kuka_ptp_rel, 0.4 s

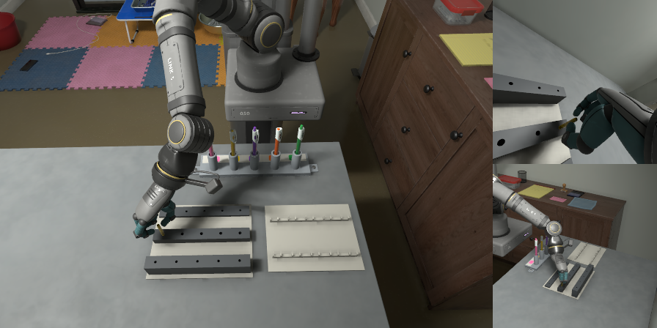R joints -122 -48 -126 96 -95 48 91, 567 -216 49, 7 -7 -100, 66 -74 10, 7, tips 14 26 90, 15 54 92, 5 36 62. Torso joints 527. Base. Camera 839 -30 602, -62 -1 -79, 0 100 -2

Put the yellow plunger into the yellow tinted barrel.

GRIP(0.3)
SET_thumb({thumb_x 1.0, thumb_y 3.0, thumb_z 0.0})
SET_index({index_x 1.1, index_y -6.5, index_z 0.0})
